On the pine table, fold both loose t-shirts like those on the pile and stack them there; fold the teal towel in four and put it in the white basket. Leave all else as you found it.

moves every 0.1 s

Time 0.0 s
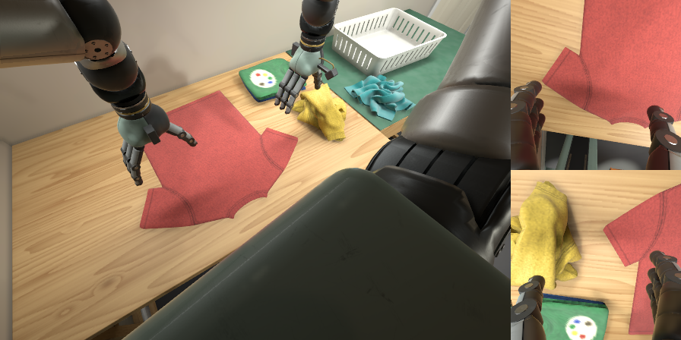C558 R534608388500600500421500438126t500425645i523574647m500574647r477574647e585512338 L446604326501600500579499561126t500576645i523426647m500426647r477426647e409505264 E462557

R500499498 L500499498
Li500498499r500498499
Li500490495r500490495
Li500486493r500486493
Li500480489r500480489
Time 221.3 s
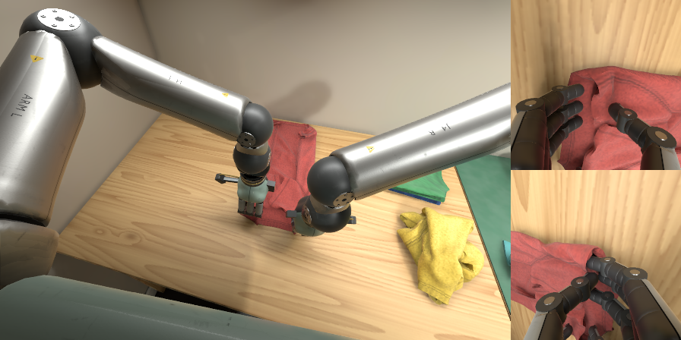C552 R531638316502593537494537407000t500494645i523497645m500510649r477495644e590532303 L499640329503599510524490597032t500525645i523476647m500476647r477476647e433534330 E510552

L500505499
L500504499
hold
hold
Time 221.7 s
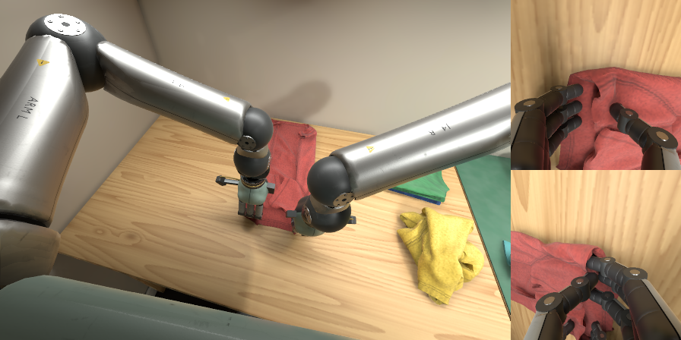C552 R531638316502593537494537407000t500494645i523497645m500510649r477495644e590532303 L499641329503599510524490597034t500526645i523475647m500475647r477475647e433535331 E510552

hold
L500500500497500501500
L500500501495500501500t500499500i500501500m500502500r500501500
L501500502t500497499i500502499r500502499
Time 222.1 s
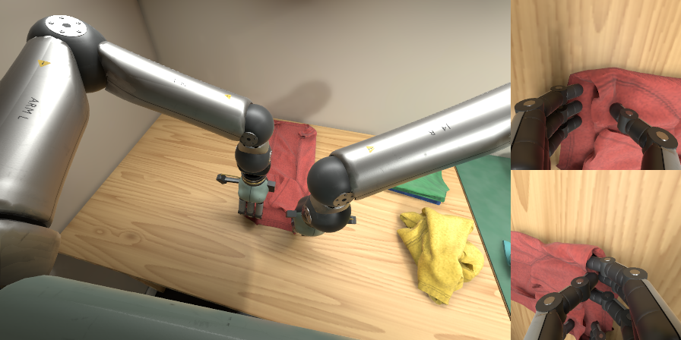C552 R531638316502593537494537407000t500494645i523497645m500510649r477495644e590532303 L499642330502600506524494597033t500526645i523476647m500476647r477476647e433536331 E510552

Lt500493498i500504499m500504499r500504499
L500500500t500490498i500505499m500505499r500505499
L500500501t500492498i500505499
L500499501501500500500t500493498i500504499m500504499r500504499
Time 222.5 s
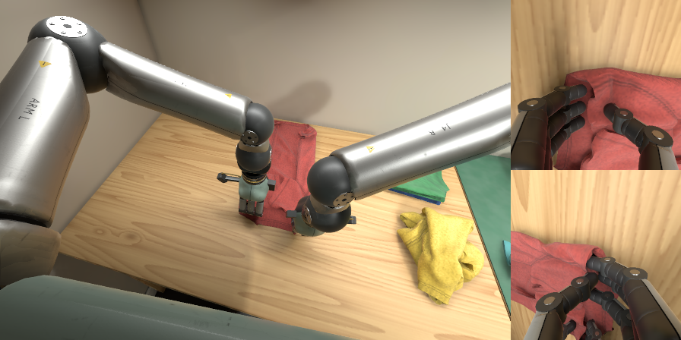C552 R531638316502593537494537407000t500494645i523497645m500510649r477495644e590532303 L500642330502600506524494597020t500518643i523481645m500480646r477480646e434536331 E510552

L500499501t500503502i500499501m500500501r500499501
L501499501501500500500m500498501
L501500501502500500500t500501502i500499501m500500501r500500501
Lt500495499i500503499m500503499r500503499
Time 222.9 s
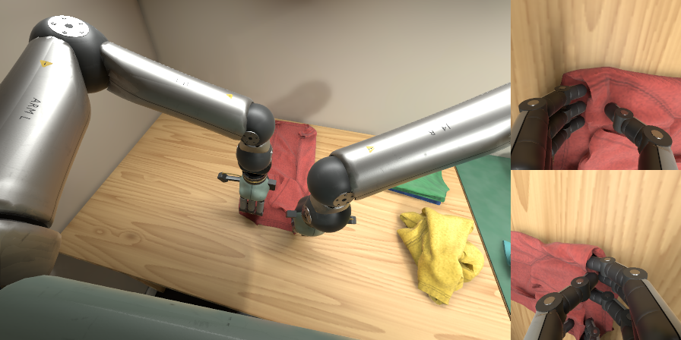C552 R531638316502593537494537407000t500494645i523497645m500510649r477495644e590532303 L500642331502600508524492597022t500520644i523480646m500480647r477480646e434536331 E510552

L500500500502500499500t500491497i500505499m500505499r500505499
L500499501503500499500t500492497i500505499m500505499r500505499
L500499501503500499500t500494498m500504499
L500499500503500499500t500496499i500503499m500504499r500503499
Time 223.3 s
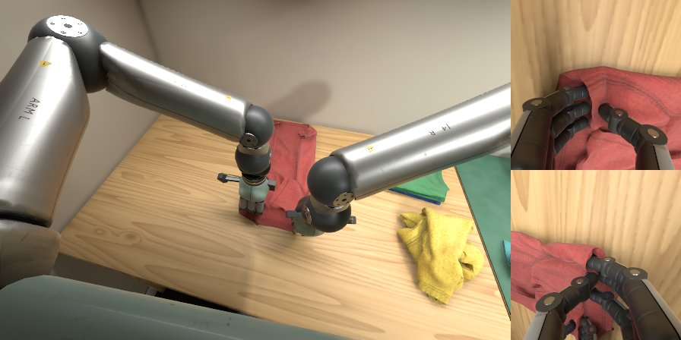C552 R531638316502593537494537407000t500494645i523497645m500510649r477495644e590532303 L500642332503599511524489596010t500512642i523484645m500485646r477484645e434536331 E510552

L500500500503500500500i500503500r500503500
L500500501503500500500t500497500
L501499501503500499500m500502500
L500499501504500499500t500498500i500502500m500502500r500502500
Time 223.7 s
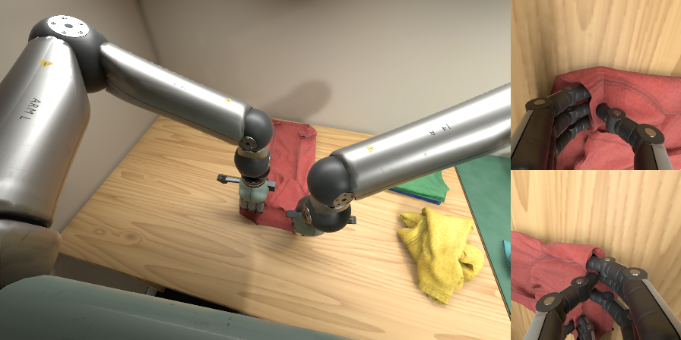C552 R531638316502593537494537407000t500494645i523497645m500510649r477495644e589532303 L500642333504599515524484596004t500509642i523487645m500487645r477487645e434536331 E510552

L500499500504500499500t500498500i500502500m500503500r500502500
L500499500504500499500t500498500i500502500r500502500e501498500
L500500499504500499500t500498500i500502500r500502500e502497500
Lt500497500i500502500m500503500r500502500
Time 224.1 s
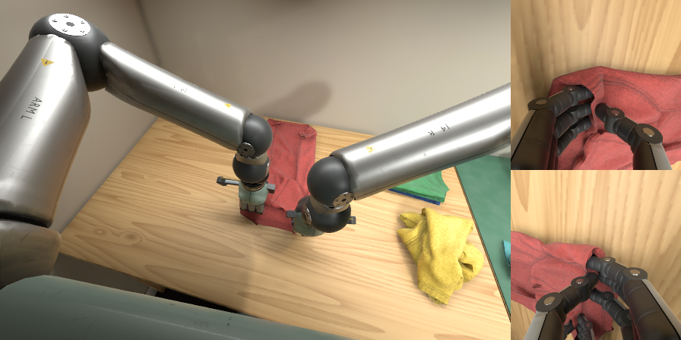C552 R531639316502593537494537407000t500494645i523497645m500510649r477495644e590533303 L500643333505598521523478595001t500508642i523489645m500489645r477489645e435535331 E510552

Lt500497499r500502499
L500499500t500497499i500502499r500502499
Lt500496499i500502500m500504499r500502500
Lr500502500
hold
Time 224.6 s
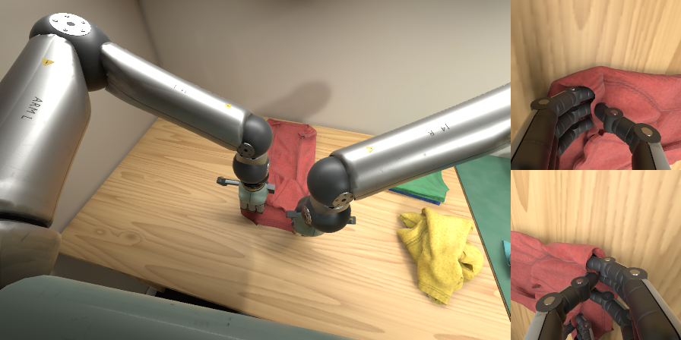C552 R531639316502593537494537407000t500494645i523497645m500510649r477495644e590533303 L500642333505597522523478595000t500507643i523492645m500489646r477492645e435535331 E510552

Li500502500m500505499r500502500
hold
Lt500496499
Lt500495498i500502499m500506498
Lr500501500
Lr500502500
L500499498i500501500
R500500498498501501500 L499497494499499499500
R499500498496502502500 L499495490498499498500
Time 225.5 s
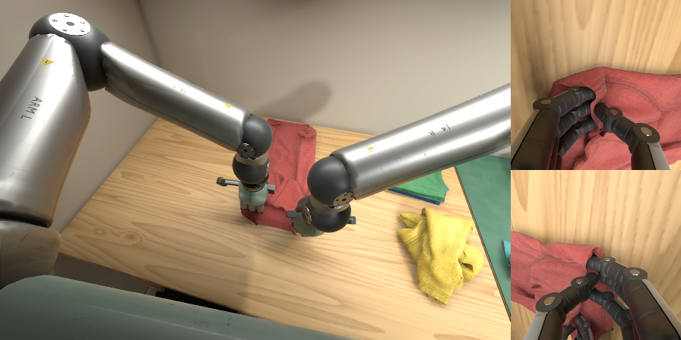C552 R531639316502593536494536407000t500494645i523497645m500510649r477495644e590533303 L500642332506598521523478595000t500507643i523494645m500489647r477494645e434535331 E510552

R498500498495502503500 L499495487498499498500
R498500497495502503500 L499495485498499498500t500494498i500501500
R499500496494502503500e511499495 L500495485497499497500
R499501496494502504500 L500496485497499497500m500507498
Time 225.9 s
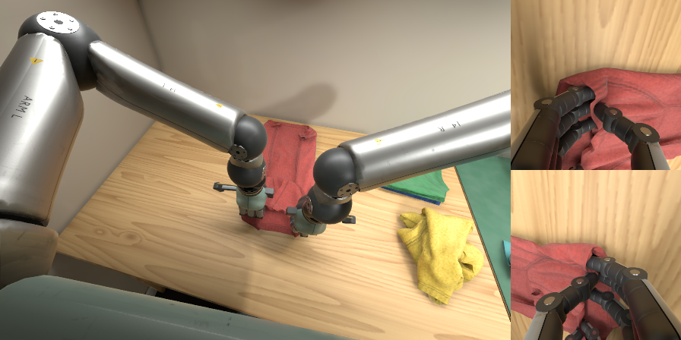C552 R531639315499596528489528405000t500494645i523497645m500510649r477495644e594533301 L500640326509598518520481596000t500506643i523495645m500489647r477495645e431535330 E510552

R498501494494502504500 L499497483496499497500
R497500491494502504500 L500499482495499498500i500501500r500501500
R496499487494501504500 L500500481494499498500
R495500482494501504500 L501500481494499497500
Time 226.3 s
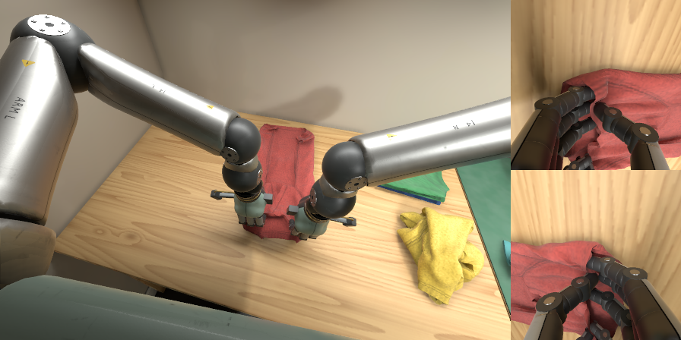C552 R529639311493598520485519403000t500494645i523497645m500511649r477495644e598534299 L500639319512599511518487597000t500506643i523495645m500489647r477495645e428536330 E510552

R494500479493501505500 L501500480494499497500t500494497m500508497
R494500478493501505500 L500501481494499498500
R495500480494500504500 L500501482494500498500
R496500482494500503500 L500500482494500498500e496502499
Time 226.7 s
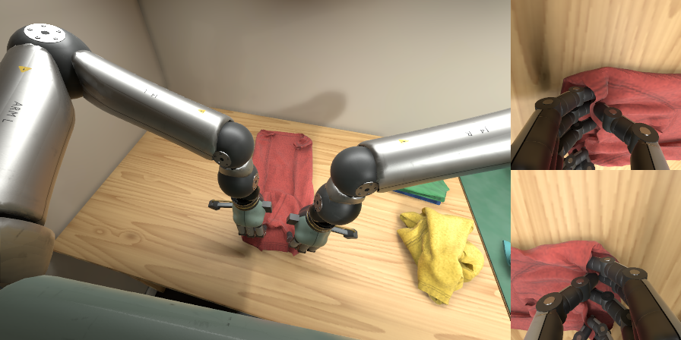C552 R527640303487599510483508402000t500494645i523497644m500511649r477495644e602536297 L500640311516599502517495598000t500506643i523495645m500489647r477496645e425538330 E510552

R496500483494500503500 L500500482495500499500
R496500484495500503500 L500500483496500499500
R496500484495500502500 L500500484496500499500
R497500486495500502500 L499500486496500499500
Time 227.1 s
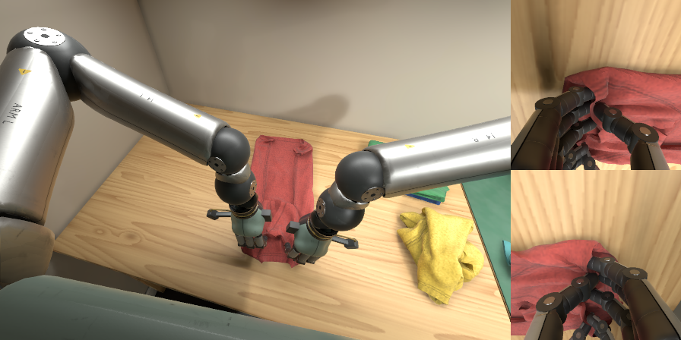C552 R525640296483598503483500401000t500494645i523497644m500511649r477495644e604539297 L500640304517598496517501599000t500506643i523495645m500489647r477496645e424539330 E510552

R497500487495500502500e504501498 L499501486496500499500
R497500488496500502500 L500500487496500500500
R498500492
R500500496499500500500 L500500497
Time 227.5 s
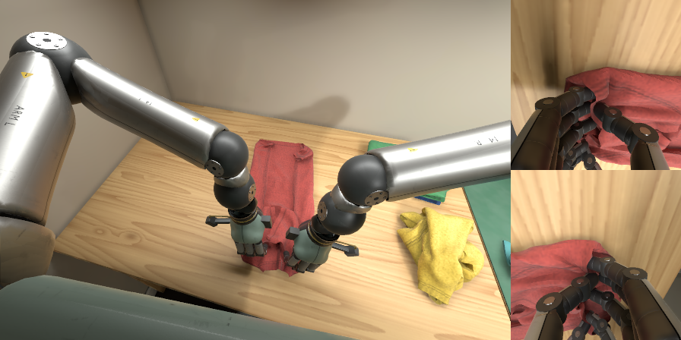C552 R524640291480598497483493402000t500494645i523497644m500511649r477495644e605539296 L500640299518598490517507598000t500506643i523495645m500489647r477496645e424541330 E510552

hold
hold
hold
hold
R501493503501502500500 L498493502501497500500
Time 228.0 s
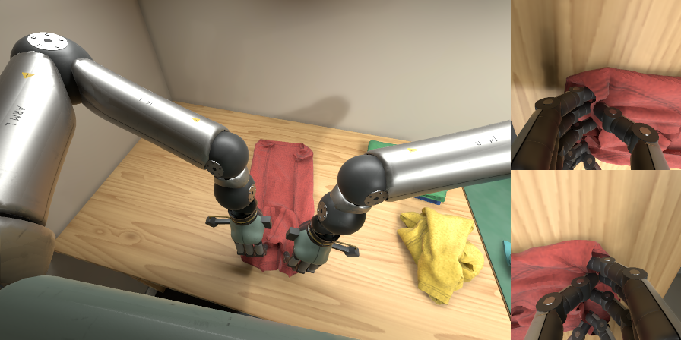C552 R524640291480598496483493402000t500494645i523497644m500511649r477495644e605539296 L500640299518598490517507598000t500506643i523495645m500489647r477496645e424541330 E510552

R503487507501505500500 L497486504501495500500
R504484508501506499500 L497483504501495500500
R504483507501505499500 L497483503501495501500
R504484507502505499500 L497484504502494501500
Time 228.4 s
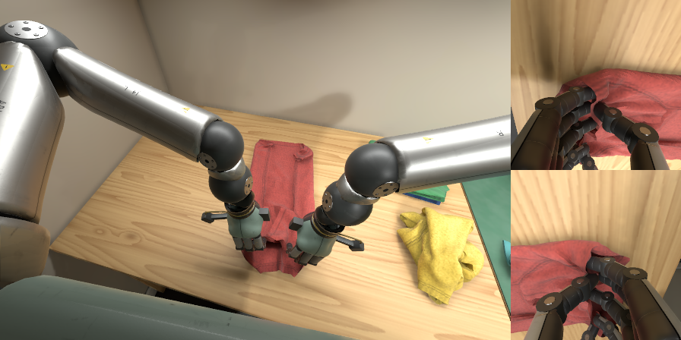C552 R526634294481598499476495403000t500495645i523497644m500511649r477495644e607534294 L499634301518598493509505599000t500506643i523495645m500489647r477496645e422536329 E510552

R505485507501506499500 L497485504502494501500
R505485508501506499500 L497485505501495500500
R504486508501506499500 L496486505501494500500
R504488506500509499500 L496487505500491501500
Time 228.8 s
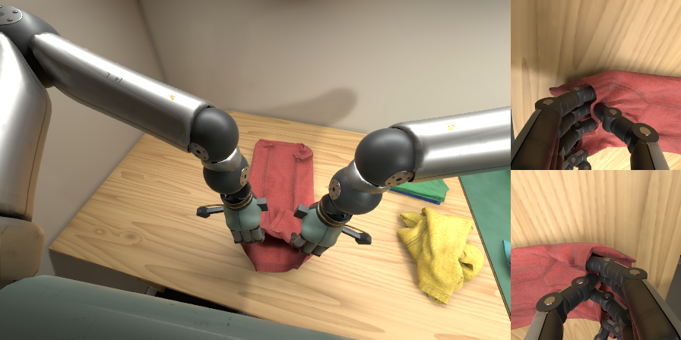C552 R528628298482598502467497406000t500495645i523497644m500511649r477495644e608530292 L497628303518598497500503600000t500506643i523495645m500489647r477496645e419532328 E510552

R505488506499512499500 L496488506499488502500e497489497
R506489506498513499500 L496489506499487502500e497490497
R507490507498514499500 L496489507499486502500e496491497
R507490505498514498500 L495490507498486501500
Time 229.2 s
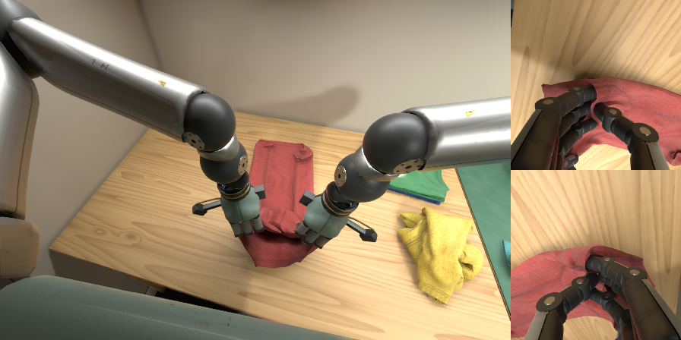C552 R531623301484599503449495414000t500495645i523497644m500511649r477495644e610527290 L495623307515599498481505598000t500506643i523495645m500489647r477496645e418527326 E510552

R507490505498514498500e502490496 L495490507498486501500
R507490506498514499500 L495490507499485502500
R507490506498515499500 L495490508499485502500
R508490505498516499500 L495490508498485502500
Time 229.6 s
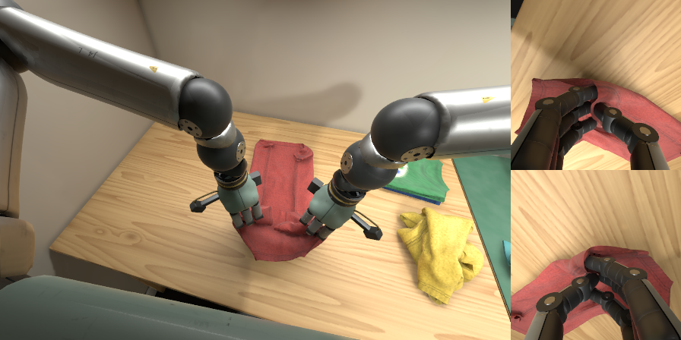C552 R534620304487599503434493425000t500495645i523497644m500511649r477495644e611524287 L494620310514599499462506592000t500506643i523495645m500489647r477496645e415525325 E510552

R508491505498516499500 L494491508498484502500
R508491505498516498500 L494491508499484502500
R509491505498516498500 L494491509499484502500
R508491505498516499500 L494491509498483502500
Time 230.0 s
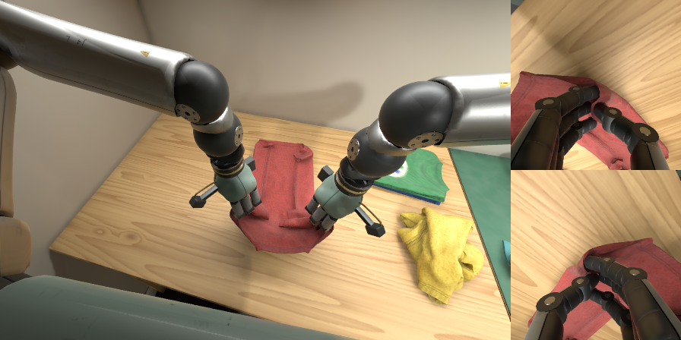C552 R538615307490599503415493447000t500495645i523496644m500511649r477495644e613522285 L491615315511599499438507578000t500506643i523495645m500489647r477496645e413523323 E510552

R508491506498517499500 L494491508498483502500e496494497
R508491506498517499500 L495491508499483502500e498486495
R507491505498517498500e500493497 L495491507499483502500e499484495
R508492505498517498500e498487496 L494491507499483502500e498489495
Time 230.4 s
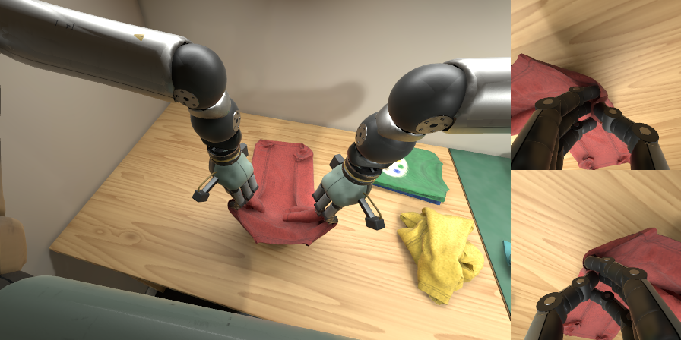C552 R541612309492600502405493471000t500495645i523496644m500511649r477495644e613520284 L488611318508600499420507559000t500506643i523495645m500489647r477496645e412518321 E510552

R507492506499517498500e497485495 L494492508500483501500e497493496
R507492505499518498500e498489496 L494492507500482501500e499490495
R507492505499518498500e500494497 L494492507500482502500e501485495
R508493505499517499500e500496498 L495493507500483502500e502489496
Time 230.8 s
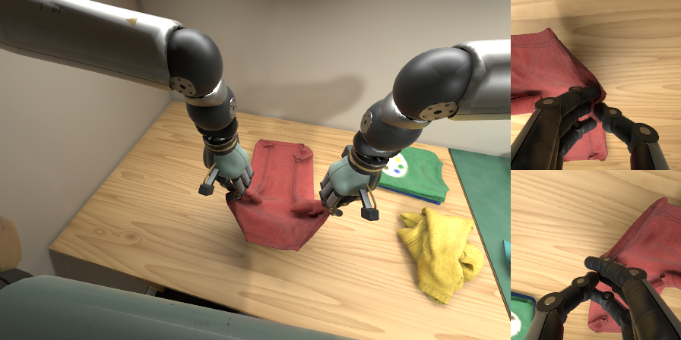C552 R545608312495600502400495498000t500495645i523496644m500511649r477495644e613515282 L486608322506600500407505535000t500506643i523495645m500489647r477496645e412513319 E510552

R508493505500517499500e499492496 L495493507499483502500
R507493505500517498500e496487496 L495493507499483502500
R506493504499517498500e495490498 L495493506500483501500e501492496
R505492504499517498500e497495499 L495493506500483501500e503487494
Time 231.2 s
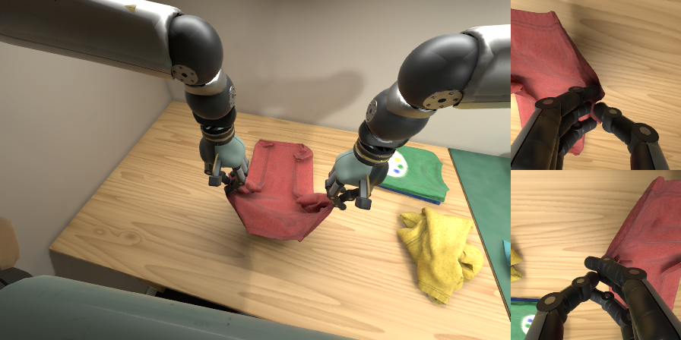C552 R548606314497600502402497520000t500495645i523496644m500511649r477495644e612511280 L484606325503600500401503513000t500506643i523495645m500489647r477496645e411511317 E510552

R506493505499517499500e498497500 L495492506500483502500e503490496
R506493505499516499500e496492499 L497492506500484502500e503495499
R505493504500516498500e494488497 L497493506500484501500e502498500
R504493504501516499500e497492496 L497493505501484500500
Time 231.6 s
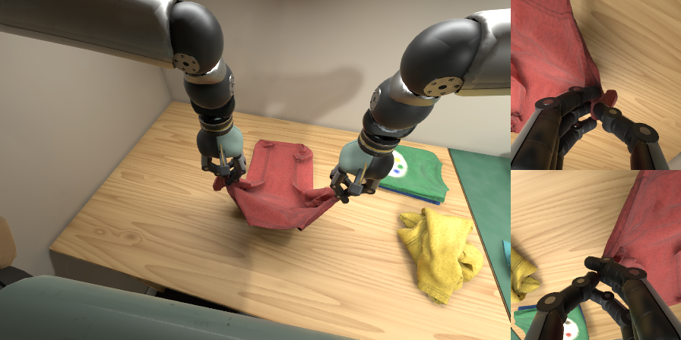C552 R551603317500600501412499547000t500495645i523496644m500511649r477495644e610507279 L482603329501600500401501485000t500506643i523495645m500489647r477496645e412508316 E510552

R503492503502515500500e502497495 L496493504502485499500
R503493503503514501500e505500495 L497493503503486498500
R503493503504514501500e505500496 L498493503503486498500e497493495
R503493503504514501500e504500497 L499493504503486499500e500488493
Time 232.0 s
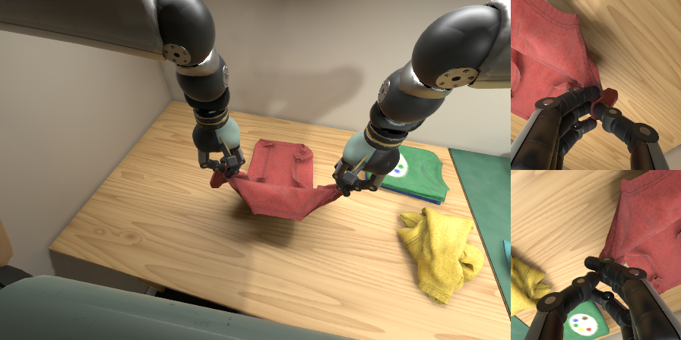C552 R552600319499600504423497564000t500495645i523496644m500511649r477495644e612506276 L481600331502600503406503465000t500506643i523495645m500489647r477496645e410506314 E510552

R503493502503513501500e503499497 L499493504503487499500e500492494
R503494502503513500500 L499493503503487498500e497497496
R502494503503513500500 L498493503503487498500
R502493503503513501500 L498494503503487498500
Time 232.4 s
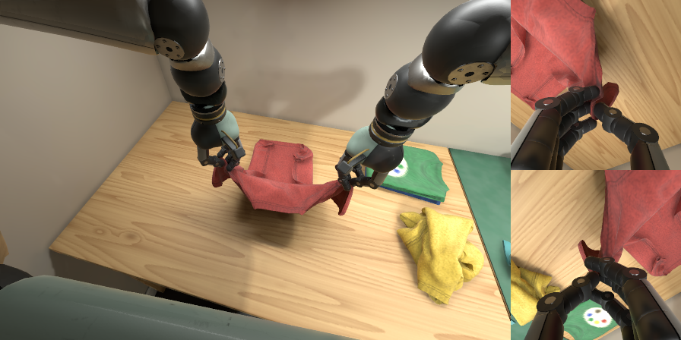C552 R554597321500600509440492579000t500496645i523496644m500511649r477495644e613505275 L480597333504600509417508445000t500506643i523495645m500489647r477496645e409503312 E510552

R502493502503513501500 L498494503502487498500
R502494502503512500500 L499494503502488499500
R502494502503511500500 L499494503503489499500
R502494502503511501500e498492496 L498494502503489499500
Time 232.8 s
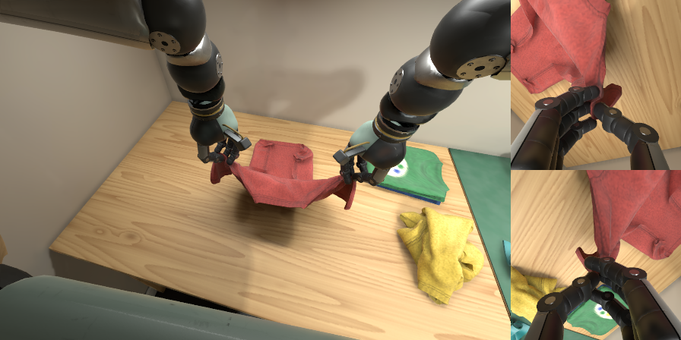C552 R554595322501599513454489588000t500496645i523496644m500511649r477495644e614505274 L480595335504599512427511432000t500506643i523495645m500489647r477496645e408503311 E510552

R502494502503512501500e495487494 L498494502502488498500
R502494502503512501500e495491496 L499494502502488498500
R502495502502510500500 L499495502502490499500
R501497501501506500500 L499496502502494500500
